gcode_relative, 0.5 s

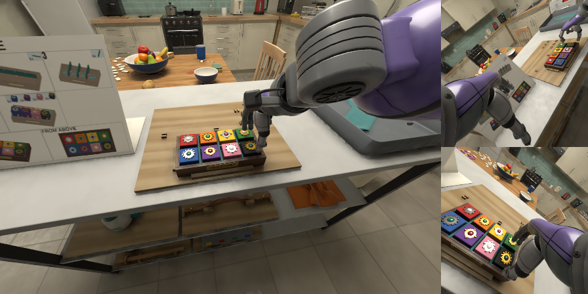R 457 -137 92, 2 -1 -100, 100 4 2, 63, tips 15 8 124, 24 85 126, 6 85 126, -10 41 60. L 363 364 274, 0 -1 -100, -91 42 0, 96, tips 15 12 123, 21 -106 124, 4 -106 125, -13 -107 122. Base. Head -10 46. Camera 206 -13 332, 68 -12 -72, -17 -99 0

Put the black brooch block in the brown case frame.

T1 G91 G1 X12.9 Y-57.5 Z56.3 A0.0 B0.0 C0.0 S64.2
T1 M100 (thumb) 0.0 1.1 0.0
T1 M100 (middle) 0.0 -1.4 0.0
T1 M100 (ring) 0.0 -0.6 3.1
